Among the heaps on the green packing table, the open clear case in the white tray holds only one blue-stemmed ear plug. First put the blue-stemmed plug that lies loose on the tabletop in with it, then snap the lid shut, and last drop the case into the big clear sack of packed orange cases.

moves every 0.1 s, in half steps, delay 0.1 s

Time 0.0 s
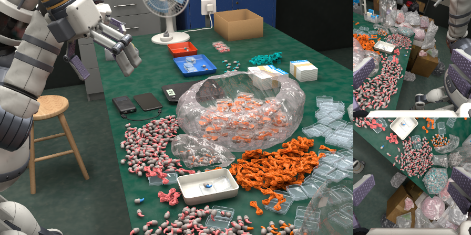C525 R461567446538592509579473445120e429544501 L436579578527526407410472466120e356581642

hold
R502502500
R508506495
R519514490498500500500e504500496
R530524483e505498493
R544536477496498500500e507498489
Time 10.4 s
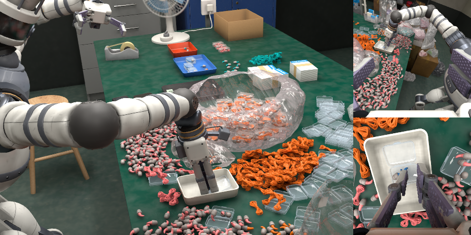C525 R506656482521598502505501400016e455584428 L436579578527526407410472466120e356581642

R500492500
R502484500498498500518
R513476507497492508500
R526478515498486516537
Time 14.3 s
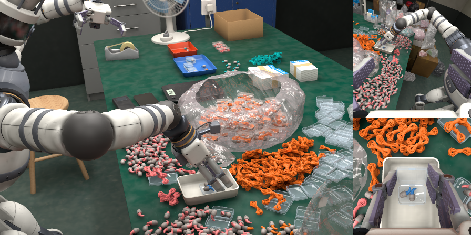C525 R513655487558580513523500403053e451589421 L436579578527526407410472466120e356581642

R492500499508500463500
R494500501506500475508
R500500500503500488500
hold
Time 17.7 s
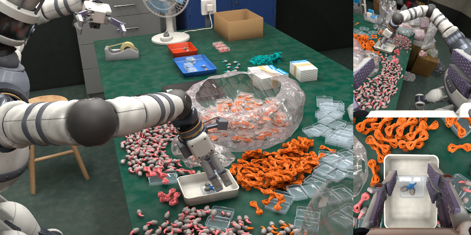C525 R512653487547588510523499403053e452584425 L436579578527526407410472466120e356581642

R486502497511500451500
R488502497511500453500
R490502499508500465500
R494502499506500477508
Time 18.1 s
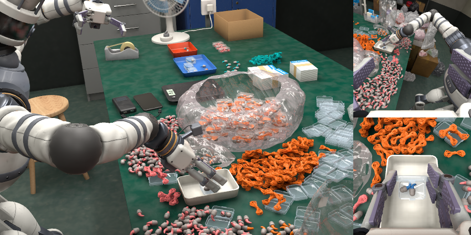C525 R509653486571568517522500403053e447592417 L436579578527526407410472466120e356581642

R498502500503500488500
hold
hold
hold
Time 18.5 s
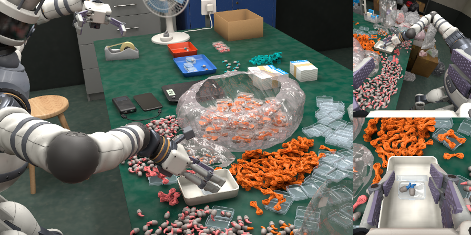C525 R509654486575564517522500403061e446593416 L436579578527526407410472466120e356581642

hold
R506492499
R510482503
R519468506
R525460508
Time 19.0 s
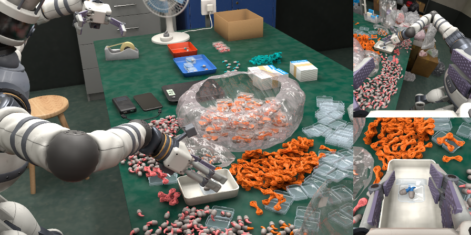C525 R510652487575564517523500403061e446593416 L436579578527526407410472466120e356581642

R525464506
R517476506500500500463
R507488509
R500494516
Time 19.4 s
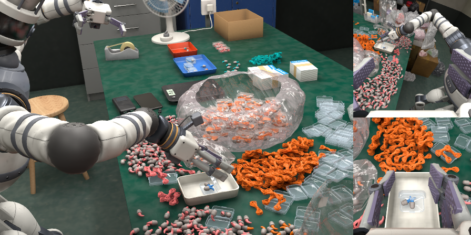C525 R514645488575564517522500403061e447589418 L436579578527526407410472466120e356581642

R494500519
R490504519
R485508512
R480512502498500502500
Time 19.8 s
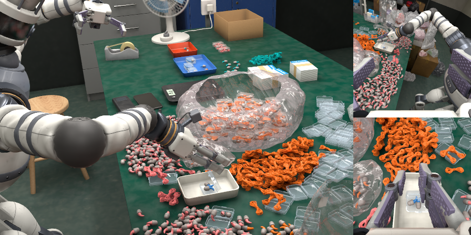C525 R512646492575564517522500403024e449588420 L436579578527526407410472466120e356581642

R478514496497498510500
R475514494496500519500
R481514496493500529500
R490514497492500535500
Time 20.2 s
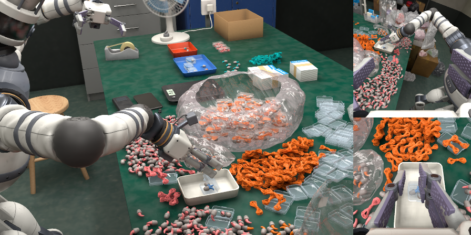C525 R508648491567572515523500403024e449587420 L436579578527526407410472466120e356581642

R496514498490500541500
R496516498492500539500
R496516500493500531500
R496518500496500519500
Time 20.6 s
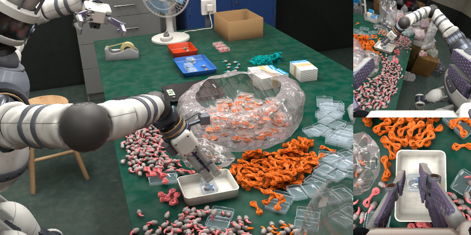C525 R507651490548587511523500403024e451583424 L436579578527526407410472466120e356581642

R498518500497500510500
R498518500
R498516500
hold
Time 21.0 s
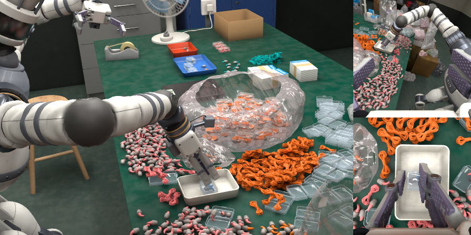C525 R507653491543590509523499403024e453582427 L436579578527526407410472466120e356581642

hold
R500504498502500500500
R500496498502500500521
R503490490
R504484481502500498537
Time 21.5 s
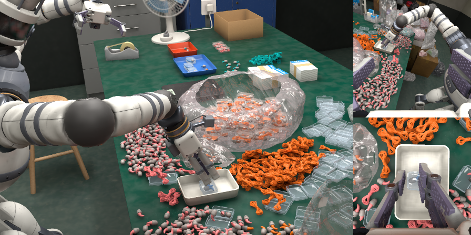C525 R507653490543590510523500403024e453582426 L436579578527526407410472466120e356581642

R506488477
R506494481502500498500
R505498489
hold
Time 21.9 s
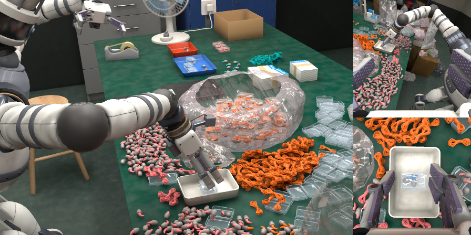C525 R508651487544589511523500403060e451583423 L436579578527526407410472466120e356581642

hold
hold
R498510500
R498518500
R500524500
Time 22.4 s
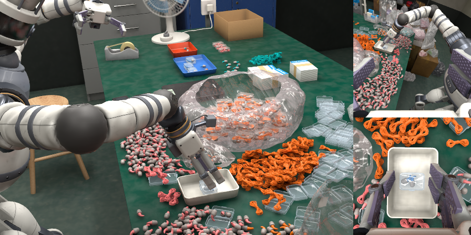C525 R508651486544589511523500403061e450583423 L436579578527526407410472466120e356581642

R500524500
R500524500
R500520500
R500512500
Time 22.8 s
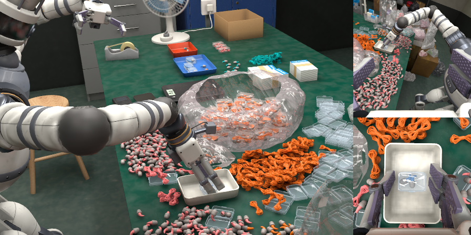C525 R508656486544589511523500403061e451585424 L436579578527526407410472466120e356581642

hold
hold
R500500500500500500489
hold
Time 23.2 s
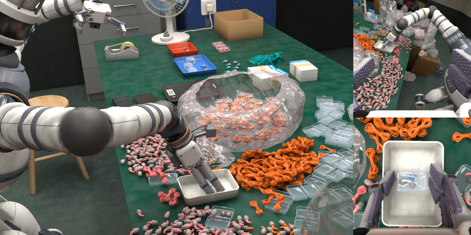C525 R508657486544589511523500403061e451585424 L436579578527526407410472466120e356581642

hold
hold
hold
hold
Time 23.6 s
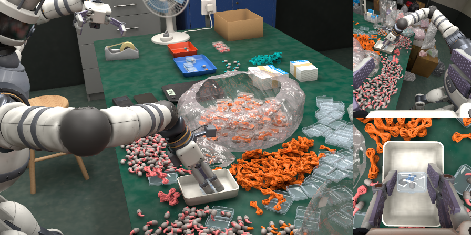C525 R508657486544589511523500403053e451585424 L436579578527526407410472466120e356581642

R500488500
R500472500
R500446502
R501424506
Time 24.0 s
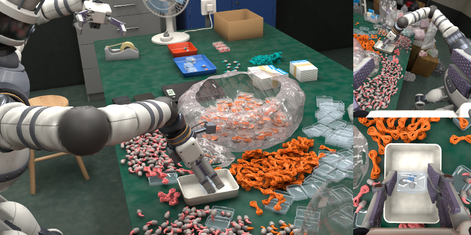C525 R508652486544589511523501403053e450583423 L436579578527526407410472466120e356581642

R506408519500498498500
R511402533500496498500
R515400545500494498500
R515400551500492498500
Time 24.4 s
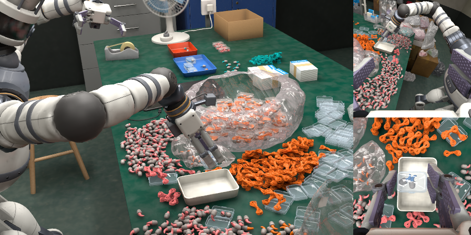C525 R510633492545589512525500403053e450576427 L436579578527526407410472466120e356581642

R518404556500492498500
R520412562500492498500
R524426576502492498500
R527444586502490496500
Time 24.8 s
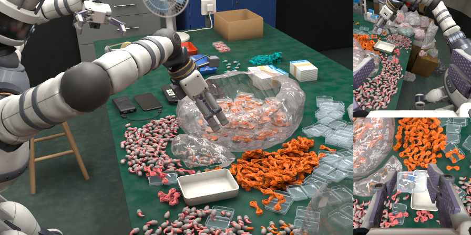C525 R513615505544588514531500405053e453566438 L436579578527526407410472466120e356581642

R530466597502490496500
R533482605502492496500
R533496605502492496500
R533500605504492496500
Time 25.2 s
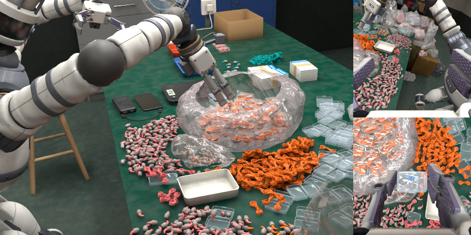C525 R519610525544588517536500407053e458564457 L436579578527527407410472466120e356581642

R535502605504492496500
R535502609502492496500
R535504609501492494500
R535508605501494494500
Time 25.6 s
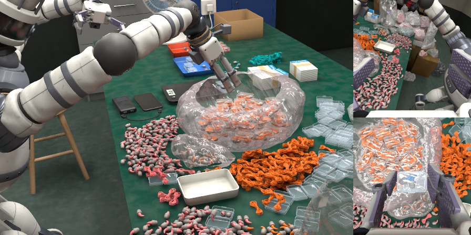C525 R526610546544587520542500409053e460568480 L436579578527527407410472466120e356581642

R532528593501494494500
R528550578502494496500
R521568552502496496500
R513576531502498496500
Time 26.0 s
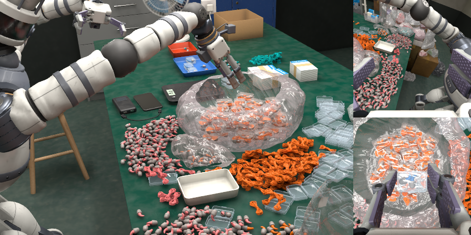C525 R531619562544587523545500411053e458579501 L436579578527527407410472466120e356581642

R510578517502498496500
R507574509
R507560505500498498500
R502540504
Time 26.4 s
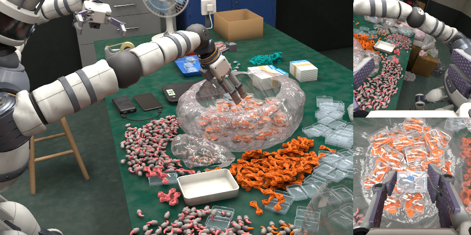C525 R532632565546586524546500411053e459584501 L436579578527527407410472466120e356581642

R500520502
hold
hold
hold
R502506500500500500519
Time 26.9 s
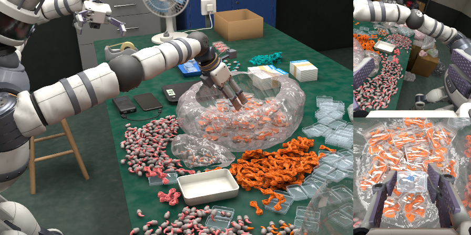C525 R532635565546585524547500412053e460587501 L436579578527526407410472466120e356581642

R502510500
R500500500
R496482498
R494456497
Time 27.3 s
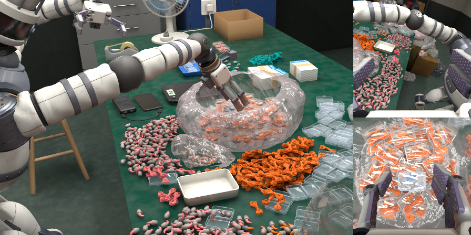C525 R532635565546585524547500412072e460586501 L436579578527526407410472466120e356581642

R493436495
R491414495
R489406495
R487412495
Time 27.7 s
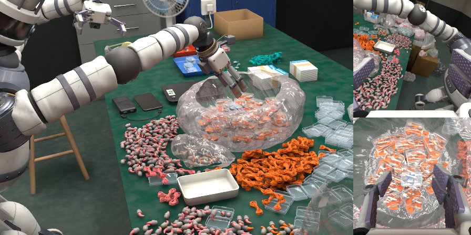C525 R531622564546585524547500412072e459581501 L436579578527526407410472466120e356581642

R489424495
R494444497
R496466498
R498486498
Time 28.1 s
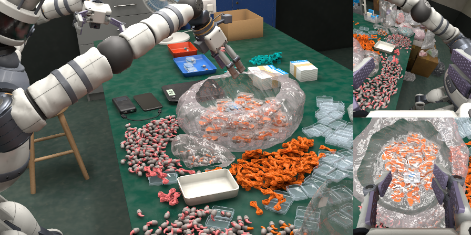C525 R529608563546586524547500412072e455576505 L436579578527526407410472466120e356581642

hold
hold
hold
hold
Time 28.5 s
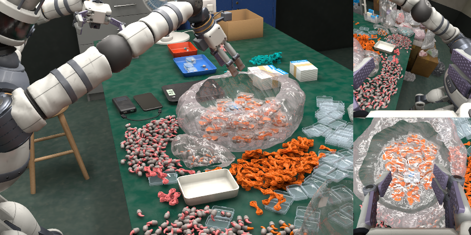C525 R529607563546585524547500412072e455575504 L436579578527526407410472466120e356581642

hold
hold
hold
hold
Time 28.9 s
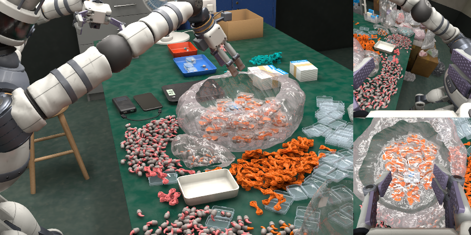C525 R529607563546585524547500412072e455575504 L436579578527526407410472466120e356581642

hold
hold
hold
hold
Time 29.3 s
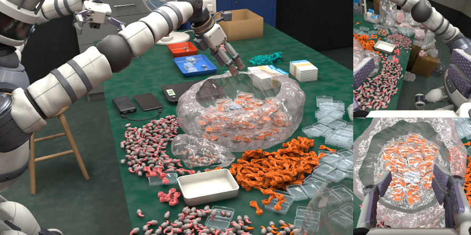C525 R529607563546585524547500412072e455575504 L436579578527526407410472466120e356581642

done
